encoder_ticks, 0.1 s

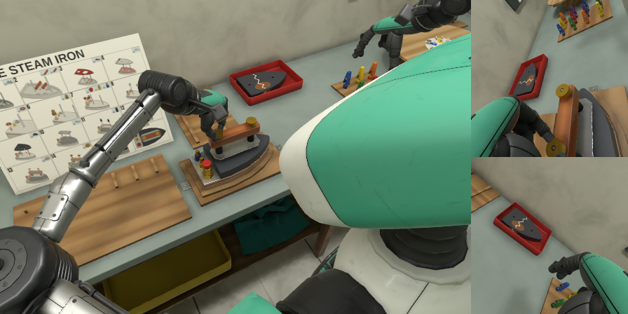R joints 99 112 -57 130 91 -80 32, 381 -419 242, 0 -1 -100, 98 -20 1, 96, tips 15 -12 123, 24 106 124, 6 106 125, -10 40 66, -21 39 59. L joints 105 32 -85 97 97 -56 -6, 521 -49 149, 2 -5 -100, -33 94 -5, 7, tips 21 -32 123, 15 -64 125, 7 -45 63, -10 -43 56, -22 -42 51. Torso joints 174. Base. Camera 73 240 655, 53 -40 -75, -63 -78 -2
3172,3324,1403,3528,3084,1138,2412,96,15,-12,123,24,106,124,6,106,125,-10,40,66,-21,39,59,3246,2408,1084,3150,3156,1406,1976,7,21,-32,123,15,-64,125,7,-45,63,-10,-43,56,-22,-42,51,174,0,0,2048

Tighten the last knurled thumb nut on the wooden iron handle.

3172,3325,1403,3528,3084,1138,2411,96,15,-13,123,24,106,124,6,107,125,-10,40,66,-21,39,59,3238,2403,1092,3138,3178,1396,1930,0,16,-69,104,23,-24,103,7,-45,63,-10,-43,56,-22,-42,51,174,0,0,2048
